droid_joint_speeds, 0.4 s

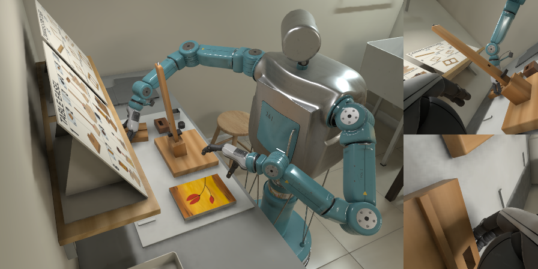R joints 91 65 -104 77 101 -31 -80, 600 -455 36, 47 -41 -79, 33 90 -27, 53, tips 13 13 124, 21 82 125, 4 80 125. L joints 44 43 -49 130 53 -38 5, 430 14 158, 26 -51 -82, -37 73 -57, 96, tips 15 12 123, 21 -106 124, 4 -106 125. Torso joints 261. Camera 957 651 895, -46 -65 -60, -84 55 5

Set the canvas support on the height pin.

[0.17, 0.12, 0.03, 0.19, -0.13, -0.17, 0.16, 0.60, 0.000, 0.000, 0.000, 0.000, 0.000, 0.000, 0.000, 0.000, 0.000, -0.01, 0.01, 0.00, 0.01, 0.00, 0.00, 0.00, 0.00, 0.000, 0.000, 0.000, 0.000, 0.000, 0.000, 0.000, 0.000, 0.000, 0.000]
